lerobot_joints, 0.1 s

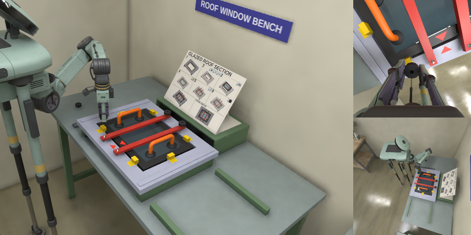R joints -21 113 60 133 -127 -95 -86, 393 -234 181, 1 1 -100, -55 -84 -1, 34. Torso joints 603. Base. Camera -286 -1256 953, 64 55 -53, 69 -72 8
{"j1.pos": -21.3, "j2.pos": 112.5, "j3.pos": 59.7, "j4.pos": 132.7, "j5.pos": -126.7, "j6.pos": -95.3, "j7.pos": -85.8, "grip.pos": 28, "t1.pos": 602.6, "forward.pos": 0.0, "left.pos": 0.0, "turn_left.pos": 0.0}

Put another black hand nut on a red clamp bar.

{"j1.pos": -11.7, "j2.pos": 112.0, "j3.pos": 61.3, "j4.pos": 130.4, "j5.pos": -125.1, "j6.pos": -95.5, "j7.pos": -99.8, "grip.pos": 21, "t1.pos": 602.9, "forward.pos": 0.0, "left.pos": 0.0, "turn_left.pos": 0.0}
